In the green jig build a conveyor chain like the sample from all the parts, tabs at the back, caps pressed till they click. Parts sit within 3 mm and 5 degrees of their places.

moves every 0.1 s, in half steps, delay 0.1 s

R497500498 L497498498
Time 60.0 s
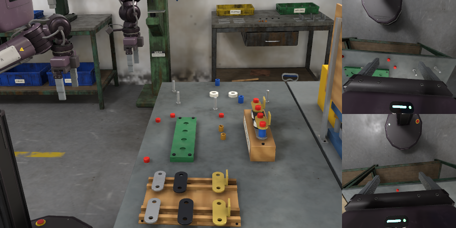C524 R413607549500600500511500599110e337583510 L460612630500600500511500599110e420515685

R498500499
R504498501500498497500
R513496506501496493500 L498498499
R521496509500494487500
R530496514501492483500
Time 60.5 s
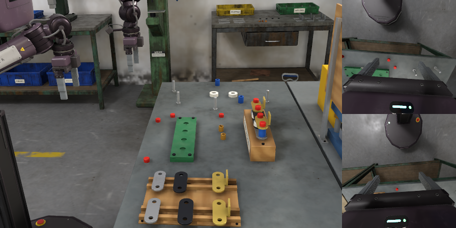C524 R415606550503600500509500600110e339583509 L460612630500600500511500599110e420515685

R539494518502490478500
R547492524501486476500e533500478
R552488531502484471500e540500473
R558484536503482467500e541498474
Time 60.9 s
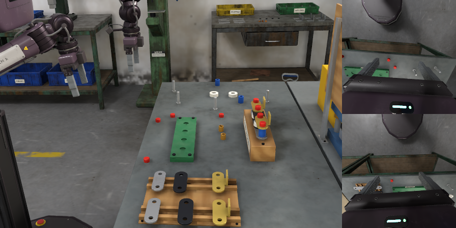C524 R425605555520598501500499600110e346583504 L460612630500600500511500599110e420515685

R561482543503478464500e545496472
R558478549504474462500e548492469
R556476555505472461500
R553476559507468459500
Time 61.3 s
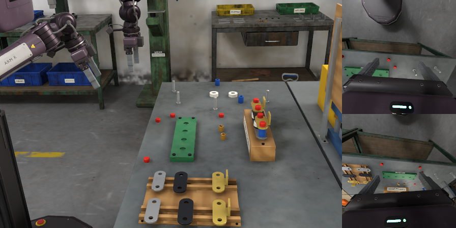C524 R438601565544589509482499598110e357581496 L460612630500600500511500599110e420515685

R547476563507464459500
R540476565507462462500
R530480565509460463500e554470461
R518488560507456465500e558460452
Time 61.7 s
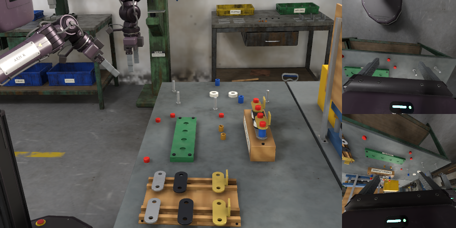C524 R449597579563572527457504590110e370575487 L460612630500600500511500599110e420515685

R507496552506454469500e554454451
R498506542505452474500e550450453 L497498498
R489516527505452481500e547440450
R484524510501452486500e546434452
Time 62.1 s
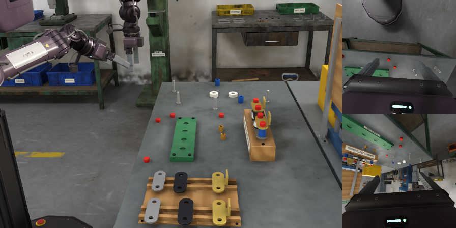C524 R451597590564557552430513570110e381564476 L460612630500600500511500599110e420515685

R484524498494452488500e547432460
R489520491484452488500e550436473
R497518485474454487500e552438485
R503518474470456489500e553436491
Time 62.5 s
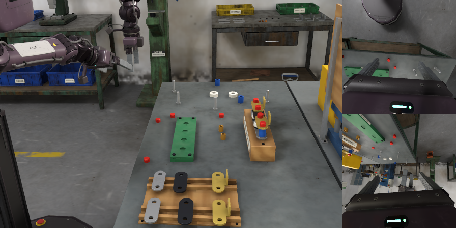C524 R449602589547556568412525540110e392550470 L460612630500600500511500599110e420515685

R507520459469458491500e547434492
R509518443467462494500e542430492
R513514432465468496500e538428494
R518510420466472498500e532426495
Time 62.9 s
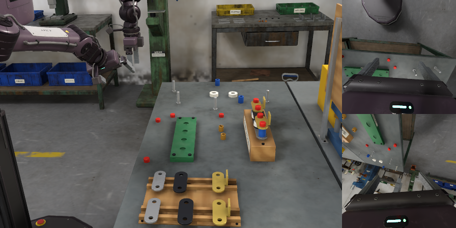C524 R451606579531570564407537505110e400535468 L460612630500600500511500599110e420515685

R518504410466474501500e527424495
R523494401465478503500e519424495
R523486396466484504500e516428500
R524478392468488505500e510430500
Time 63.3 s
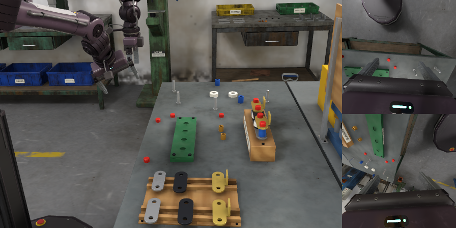C524 R456606559520585548408534479110e404518466 L460612630500600500511500599110e420515686

R520468391469490506500e504430498
R517460391471494508500e500434500
R515456394473500509500e501438506
R511450399475502509500e496440505
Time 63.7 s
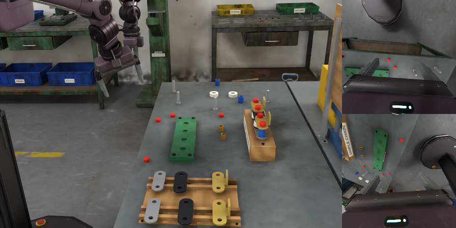C524 R461599535513595529408523467110e403503465 L460612630500600500511500599110e419515686

R506446405478504508500e493446505
R504444411480506509500e492452504
R500442419483506509500e492454507
R496444428485508506500e489460504
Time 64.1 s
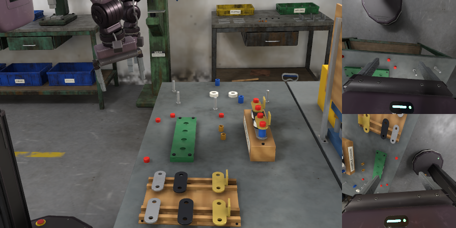C524 R463587514507599514406511468110e399492464 L460612630500600500511500599110e419515686

R492446435488508506500e488464503
R489450443489508507500e492466507
R490454451491508505500e494470508
R489458459492508504500e494474508
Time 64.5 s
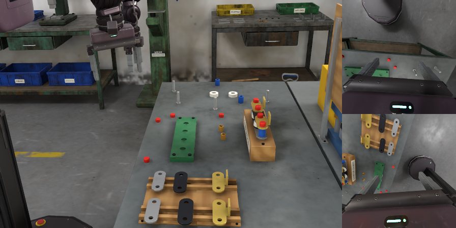C524 R462576500503600505404504473110e395484464 L460612630500600500511500599110e420515686

R489464466493508505500e495480506
R490470474495508503500e498484506
R492478478e498486506
R494482485499504502500
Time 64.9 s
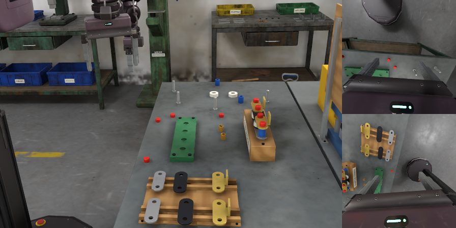C524 R460568493501600501402501479110e392481464 L460612630500600500511500599110e420515686

R493490492
R496494499
R497498500
hold
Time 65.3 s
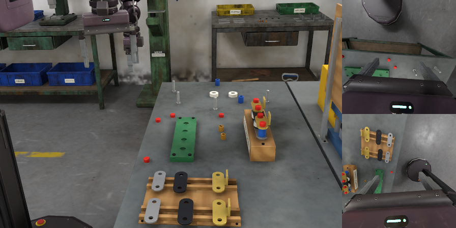C524 R460567492500600500402500480110e392480464 L460612630500600500511500599110e420515686

hold
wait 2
R494498501
hold
R494498501
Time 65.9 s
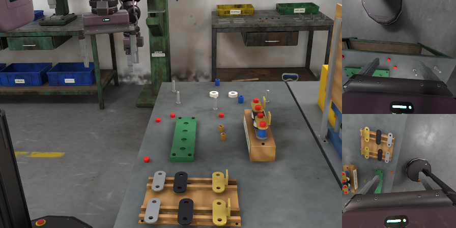C524 R459567492500600500402500480110e392480464 L460612630500600500511500599110e420515686

hold
hold
L499498504502504501460
L503496510502512501460
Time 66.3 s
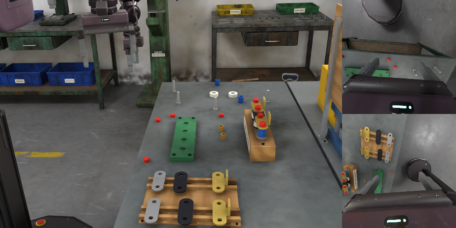C524 R459567492500600500402500480110e392480464 L460612630499600500512500599110e420515685

L508492519503520502460
L510490529506528505500
L512490533507534508460
L514488534505536507460
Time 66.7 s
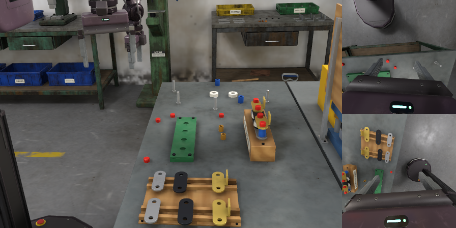C524 R459567492500600500402500480110e392480464 L462610636496600504532497595074e421514685

L516488535506536505460e513474487
L514488534508536506472e520460478
L517486534508536506500e521462476
L517486534508536506500e515476481
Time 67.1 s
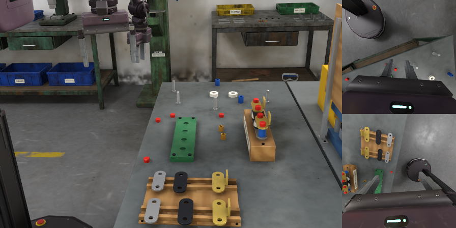C524 R459566492500600500402500480110e392480464 L466608643493599511557495582032e423507682

L517488534508536506500e511486486
L516488535507536508500e510492487
L516486535505538507500e511488486
L516488535506538505500
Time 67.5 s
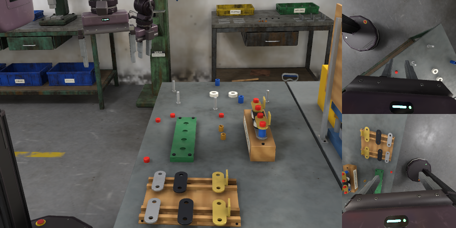C524 R459566492500600500402500480110e392480464 L471605651492598517578495562032e424504680

L516488535508536506500
L516488535508536506500
L517486534508536506500
L517488534508536506500
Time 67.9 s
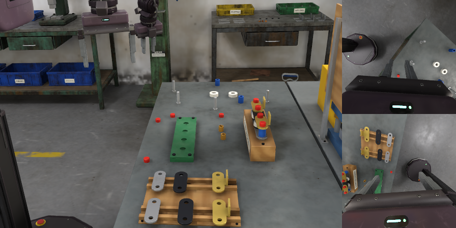C524 R459567492500600500402500480110e392480464 L475603659493597525592497538032e425501678

L517488534506536505500
L517488534506536505500
L518488535508536503500
L518488535508538499500
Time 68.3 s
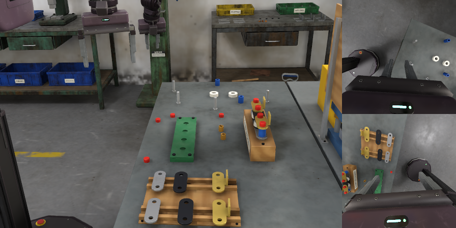C524 R459567492500600500402500480110e392480464 L479601666497595531599500511032e425500678

L518486535509538495500
L520486533508536493500
L520486533508536493500
L521486532508536493500e480506522
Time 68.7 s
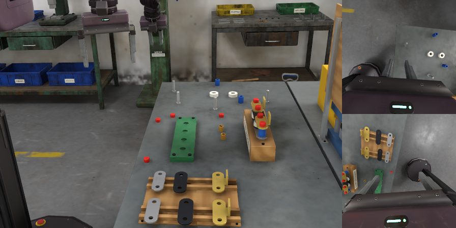C524 R459567492500600500402500480110e392480464 L484598674510593536598496482032e421497682

L521488532509536495500e477514525
L521488532508536496500e479514524
L521486532508536496500e475512526
L521486532509538495500e471524530
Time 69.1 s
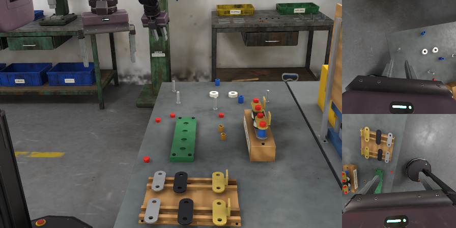C524 R459567492500600500402500480110e391480464 L489596681523590537589495455032e415500689

L519486531509538495500e469522529
L519488531507536495500
L520486529507536495500
L520486529509538495500e467514522
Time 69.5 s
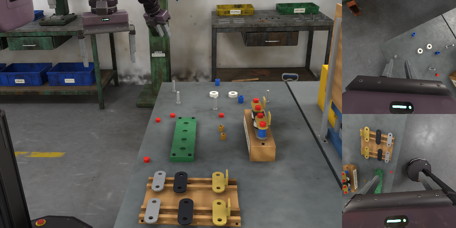C524 R459567492500600500402500480110e392480464 L494593688536587533573496432032e407503696

L520486529509538495500
L518486529508536493500
L519486528508534493500
L517488524508532496500
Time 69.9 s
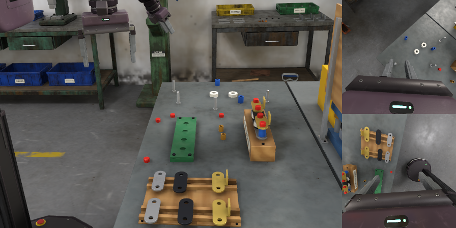C524 R459566492500600500402500480110e392480464 L499591694548583527552498415032e399506700

L512490517505524497500
L505492509502514497500
L500496503501508498500
hold
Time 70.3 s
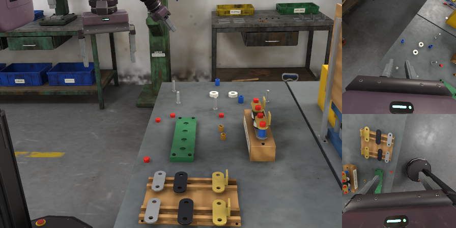C524 R459567492500600500402500480110e392480464 L502589697553582523540500408032e396506702

hold
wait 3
L495496496
L494496495
hold
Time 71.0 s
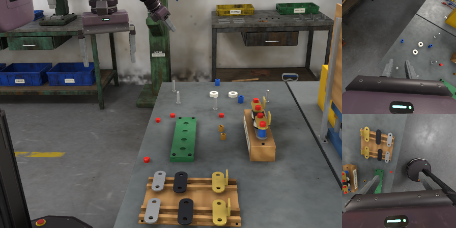C524 R459567492500600500402500480110e392480464 L501589697553582523540500408032e396507702

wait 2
R498500499
R498508499e508508506 L498506499e509506495
R496518499e508518506 L498516499e509516495
R496526499e506528505 L496524499e508528496
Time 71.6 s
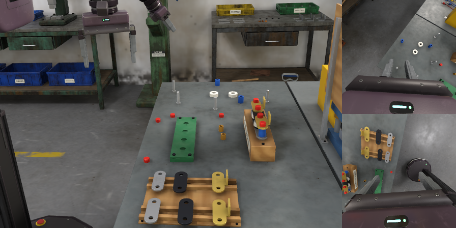C524 R459568492500600500402500480110e392482464 L501591697553582523540500408032e396508702

R497534498e506538505 L496532499e508536496
R497544498e508546503 L496542499e508544496
R498550499e509548505 L498550499e511544496
R498552499e509546505 L498552499e512544494
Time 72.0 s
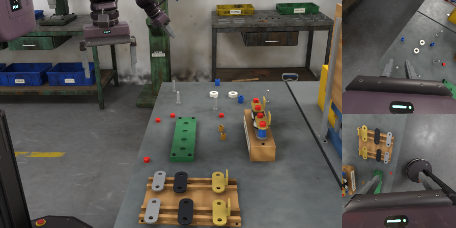C524 R459577492500600500402500480110e392491464 L501599697553582523540500408032e396517702

R497548498e508546503 L497546498e511544496
R496542499e508544503 L497540498e508542496
R496536499e506540505 L496536499e508540496
R497540498e506542505 L496540499e508542496
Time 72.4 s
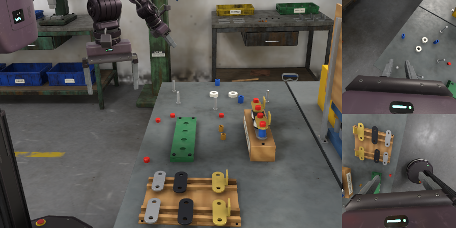C524 R459587492500600500402500480110e392501464 L501610697553582523540500408032e396527702

R497544498e508546503 L497542498e508544496
R497542498e508544503 L498538499e508542496
R498540499e506540505 L498538499e508540496
R498542499e506542505 L498540499e508542496
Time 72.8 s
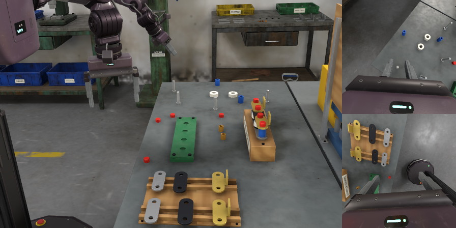C524 R459597492500600500402500480110e392510464 L501619697553582523540500408032e396536702

R496542499e506544505 L497540498e508542496
R496540499e506544505 L496538499e508542496
R497542498e508544503 L498540499e508544496
R498538499e508540503 L498538499e508542496
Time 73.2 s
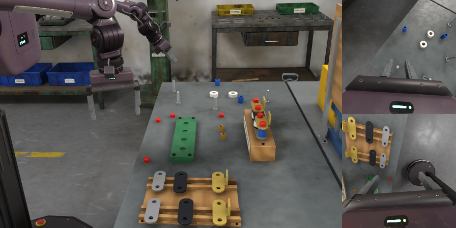C524 R459606492500600500402500480110e392520464 L501629697553582523540500408032e397546702

R498536499e506538505 L496536499e508536496
R496540499e506542505 L496538499e508538496
R496542499e505544504 L498538499e508544496
R498542499e508544503 L498540499e508546496
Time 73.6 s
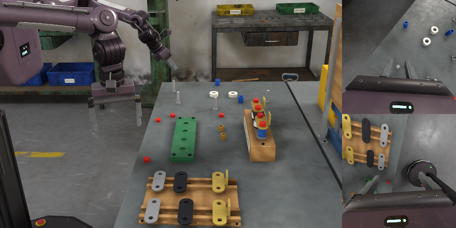C524 R459615492500600500402500480110e392529464 L501638697553582523540500408032e397555702

R498540499e508542503 L497538500e508540496
R497532498e505538504 L497532500e505536497
R497522498e503532505 L498520496e504534498
R496512499e503518505 L497510498e505522497
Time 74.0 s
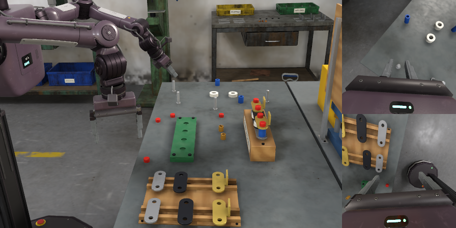C524 R459623492500600500402500480110e392537464 L501646697553582523540500408032e396563702

Re506506505
hold
hold
R498502499
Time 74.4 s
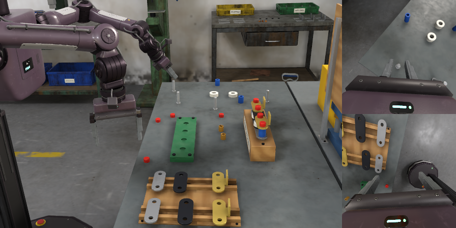C524 R459624492500600500402500480110e392538464 L501647697553582523540500408032e396564702

hold
L498504499
L500512500
L502524501500500503500
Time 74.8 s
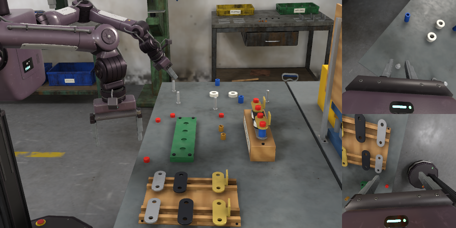C524 R459624492500600500402500480110e392538464 L501648697553582523540500408032e397564702

L500538500
L498544499e513520493
L496536499e511520496
L496522502e511508493
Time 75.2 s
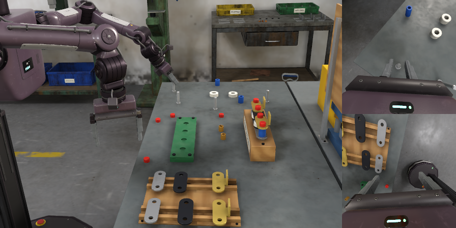C524 R459625492500600500402500480110e392538464 L502656697552583523540500408032e399567700

L498508499500500497500e509498495
L497500498e507498498
Le504502498
L497498498500500500468
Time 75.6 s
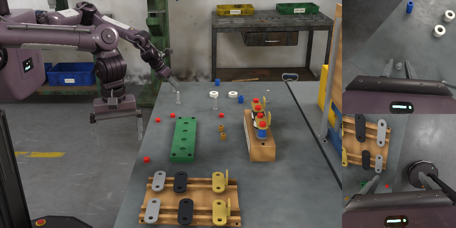C524 R459624492500600500402500480110e392538464 L502658697552582523540500408032e400567700

L498498499
R498498499
hold
hold
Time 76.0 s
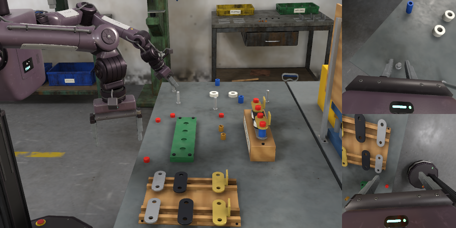C524 R459624492500600500402500480110e392538464 L502658697552582523540500408024e400568700

hold
hold
hold
L497494500
L497482500
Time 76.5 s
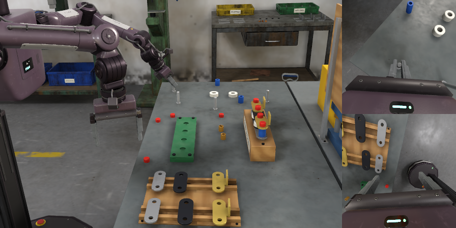C524 R459624492500600500402500480110e392538464 L502658697552582523540500408011e399567700

L498460499
L498434496
L498418483500502500500
L499422456502506501500
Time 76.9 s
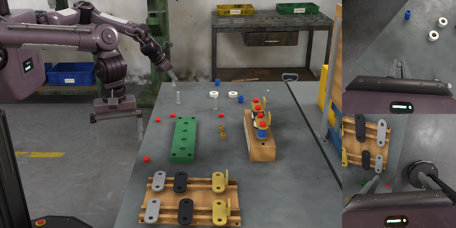C524 R459624492500600500402500480110e392538464 L502646696553582522540500408011e396566702

L503438426502512501500
L504466404500516500500
L505490394500518500500e536484480
L503500390500520500500
